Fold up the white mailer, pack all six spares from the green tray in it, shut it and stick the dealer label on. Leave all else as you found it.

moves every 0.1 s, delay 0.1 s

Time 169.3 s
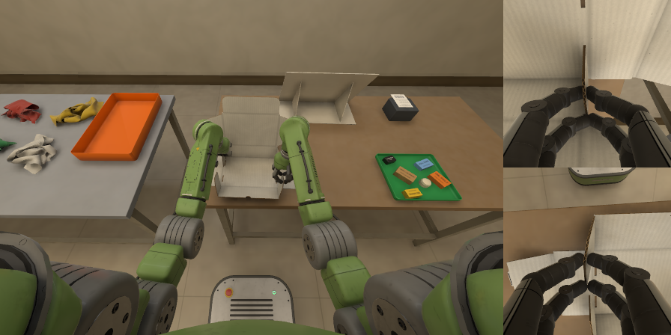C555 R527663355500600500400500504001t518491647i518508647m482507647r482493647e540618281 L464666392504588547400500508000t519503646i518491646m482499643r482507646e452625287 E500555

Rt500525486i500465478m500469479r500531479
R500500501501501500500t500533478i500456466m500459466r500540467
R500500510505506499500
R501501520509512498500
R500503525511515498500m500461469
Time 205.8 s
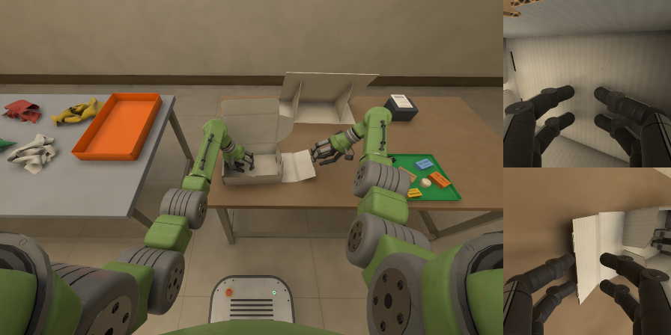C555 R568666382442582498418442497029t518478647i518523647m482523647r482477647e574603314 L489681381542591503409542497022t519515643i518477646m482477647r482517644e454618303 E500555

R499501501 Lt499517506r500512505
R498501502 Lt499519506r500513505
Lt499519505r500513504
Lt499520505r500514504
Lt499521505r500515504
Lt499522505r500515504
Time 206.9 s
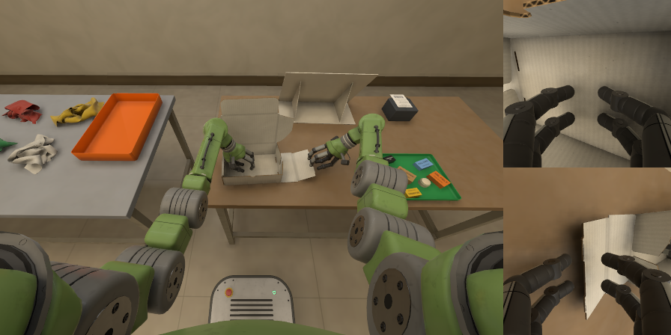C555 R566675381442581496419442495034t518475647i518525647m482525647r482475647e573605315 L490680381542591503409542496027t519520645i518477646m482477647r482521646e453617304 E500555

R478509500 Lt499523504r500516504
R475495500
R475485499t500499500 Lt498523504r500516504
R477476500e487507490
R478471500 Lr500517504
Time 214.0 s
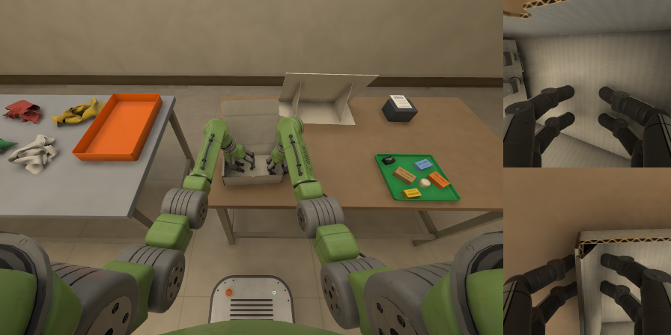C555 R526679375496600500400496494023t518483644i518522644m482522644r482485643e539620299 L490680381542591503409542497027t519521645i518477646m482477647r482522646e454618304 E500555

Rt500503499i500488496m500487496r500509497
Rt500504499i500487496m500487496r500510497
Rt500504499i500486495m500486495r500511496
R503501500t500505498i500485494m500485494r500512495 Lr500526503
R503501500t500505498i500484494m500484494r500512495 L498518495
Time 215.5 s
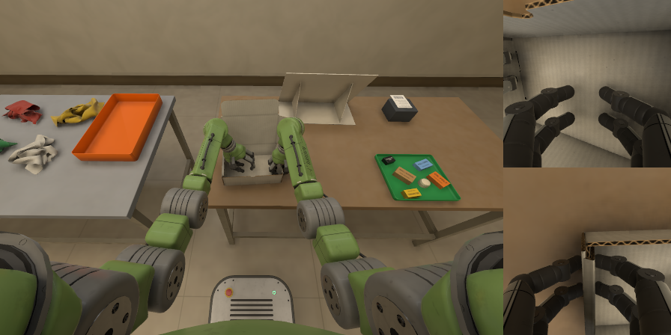C555 R527679374497600500400497494008t518490641i518514643m482514643r482491641e539620298 L490680381542591502409542497028t518521646i518477646m482477647r482523647e454618304 E500555

Ri500479489m500479488r500519490
Rt500509496m500478488r500520490 Lt499517503
Ri500478488m500477487
Rt500510495i500477487m500476486r500521489
Ri500476486m500475485r500522488
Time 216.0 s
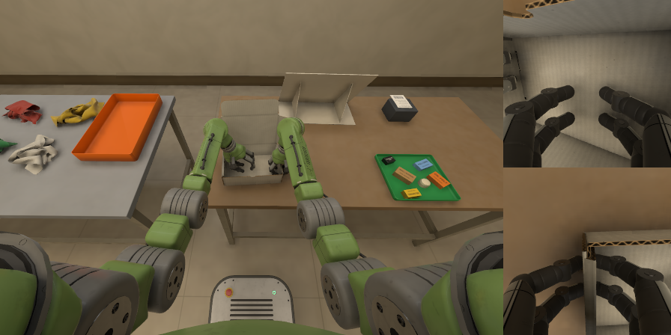C555 R527680374497600500400497494006t518491641i518513643m482513643r482491641e539620298 L490680381542591502409542497028t518521646i518477646m482477647r482523646e454618304 E500555

Rt500511494i500475485m500474484r500523487 L498514496t500507503i500503500m500503500r500511503
Rt500512494i500474485m500474484 L500497499499500498500t500499502i500505500m500505500r500499501
Ri500474484m500473483r500524486 L503477504499499496500t500498501r500496500
L507463508501499493500t500494500i500505500m500505500r500493499
Rr500523487 L510460508504499491500t500493499i500505500m500505500r500493499
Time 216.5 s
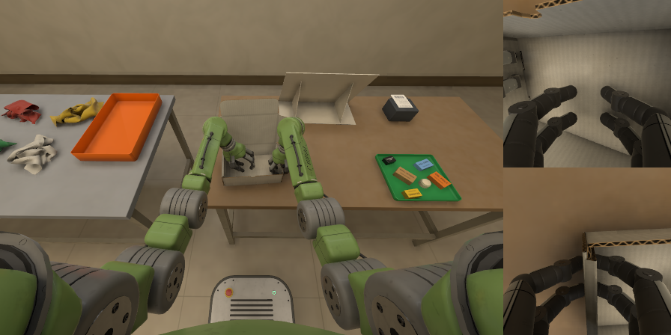C555 R527679374497600499400497494004t518492640i518511642m482512642r482492640e539620297 L490678380543590502410543496027t518523647i518480647m482480647r482525648e454617303 E500555

L512470505506501488500t500494500i500505500m500505500r500494500
L514477506507502485500t500495500i500505500m500505500r500495500
L515482508508502484500t500495500i500505500m500505500r500495500
L515483509508502484500t500495500i500505500m500505500r500495500
Rr500522488 L516485508508502484500t500495500i500505500m500505500r500495500
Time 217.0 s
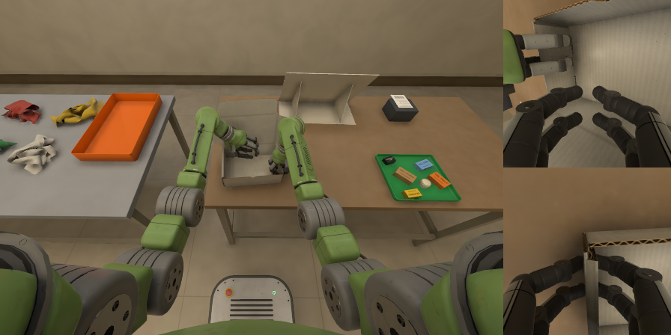C555 R527679373497600499400497494004t518492640i518511642m482512642r482493640e539620297 L498660386563577510423563502009t518513647i518488647m482487647r482514647e452615303 E500555

L517486507508501484500t500495500i500505500m500505500r500495500
L522490506506501486500t500495500i500505500m500505500r500494500
L528494506504501489500t500496500i500504500m500504500r500494500
L535500506501501492500t500494497i500509496m500508496r500491496
L539507505499501494500t500488494i500517492m500516492r500484492
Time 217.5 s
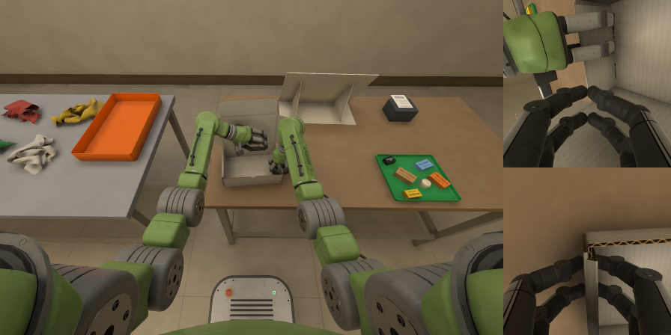C555 R528679373497600499400497494004t518492640i518511642m482512642r482493640e540620297 L510654391581556516442580513000t518506647i518493647m482493647r482508647e452617304 E500555

L539510504499500495500t500495498i500507497m500507497r500494497
L535512503499500496500r500495498
L522516501t500496498m500505498r500496498
L509517499t500496498
Rm500472482 L501512498
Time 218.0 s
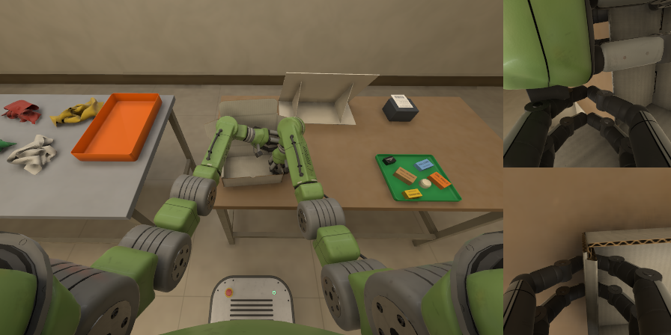C555 R527679373497600499400497494003t518492640i518511642m482512642r482493640e539620296 L528659393586549514449585512000t518506647i518494647m482494647r482507647e459614310 E500555

Li500506497
Lt500486492i500522488m500522488r500481489
Lt500475484i500537474m500536474r500467476
R500499499501500500500t500508496i500478487m500476485r500518491 L500505497t500472481i500541469m500541469r500463471
R500500499501500497500t500502499i500486492m500483490r500511496 L499509497t500478486i500534477m500534477r500470480
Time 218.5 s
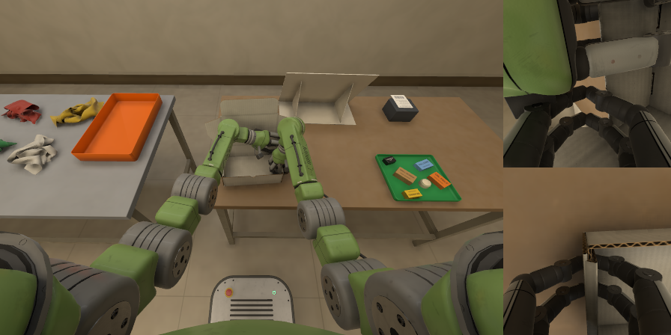C555 R528679373497600499400497494003t518492640i518511642m482511642r482492640e540620297 L529662394586549515449585512000t518504646i518494646m482494646r482504645e460614311 E500555

R499500499501500494500t500499501i500491496m500488494r500506499 L498513497t500481490i500530482m500530482r500475485
R499501499501500492500t501497502i500495497m500492496r500502500 L498518497t500484492i500527485m500527485r500479488
R499502500500500492500t501496502i500498499m500495497r500501500 L497523497t500487494i500525487m500525487r500482490
R500503500500500492500i500501500m500498498r500501500 L497526497t500490495i500525488m500525488r500486492e500502506
R500503501500500493500t500498501i500503501m500501500r500501500 L498528497t500495497i500523490m500522489r500492496
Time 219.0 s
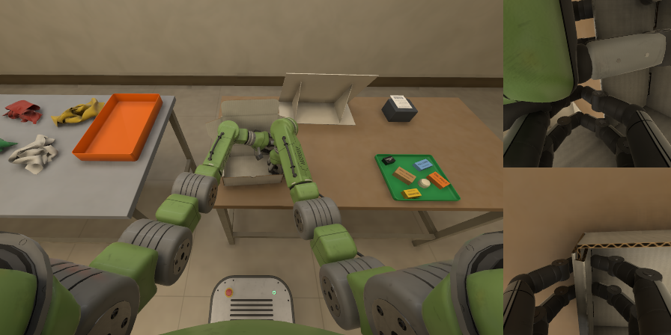C555 R527679374506600501400506494006t518488642i518511642m482511642r482490642e537620299 L529663395586549516449585513000t519499644i518490648m482491648r482499643e460613313 E500555

R500503501500500496500t500506500i500493499m500493499r500510498 Lt500499499i500520492m500519491r500497498
R501502502i500493499m500493499r500509497 L499522496t500504502i500518493m500517493r500502501
Ri500494499r500508498 Li500519493m500519493
Ri500494498r500508497 Lm500520492
L501521495i500519493m500518493r500503501
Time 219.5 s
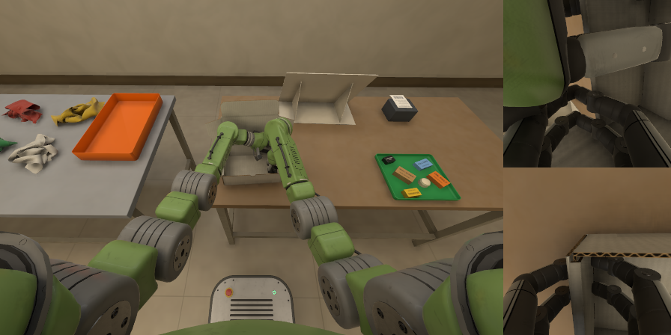C555 R527679375513599501401514494006t519489644i518511643m482511643r482490643e536620300 L528665397586549516449585513000t519493641i518486650m482486650r482495642e460613315 E500555

Lt499508504i500517494m500516494r500504502
Ri500495498
R501502502 L501502502500500500500
hold
Lt500505502i500517493m500516493
Lt500503501i500517493m500516493r500499500
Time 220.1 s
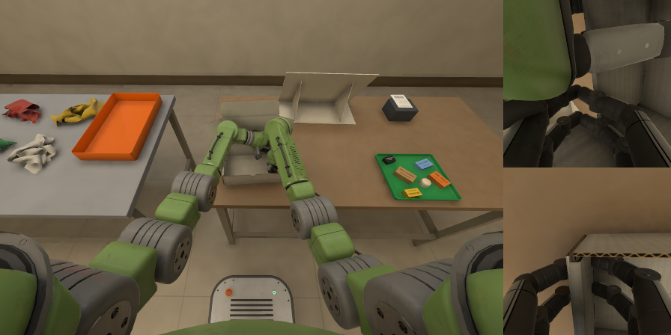C555 R527679374513599501401514494006t519489644i518511643m482511643r482490644e535620298 L527664397586549517449585512000t518496643i518487650m482489649r482498643e460613313 E500555

Lt500502501i500518492r500498499
L500509495499501500500t500501501i500520492m500518492r500496499
R501503496 L500519489498502501500i500521491m500519491r500495498
R501504495 L500526484497502501500i500520492m500518492
L500526484t500504502i500518493m500516493r500499500
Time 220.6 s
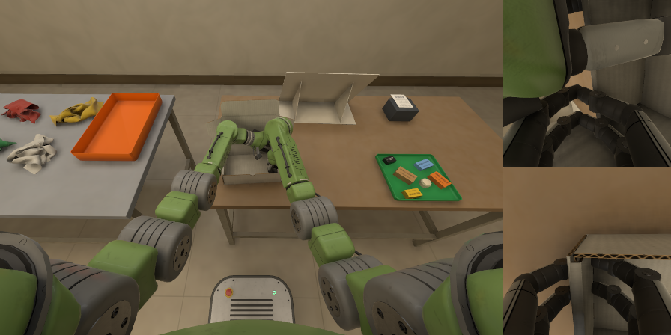C555 R527679374513599501401513494006t519489644i518511643m482511643r482490644e535620297 L528664396586548516450585513000t518494642i518487650m482489649r482497643e460613313 E500555

Rm500495499 Lt500507504i500516494m500515494r500503502
Li500516494m500515494r500504502
Rr500508497 Lt501507504m500516494r500503502
Rt499507497i500488495m500488495r500514494 L501519488t501509504m500515494r500505502
Rt499517491i500475486m500474486r500528484 L500507488t501515505i500509495m500508495r500512503
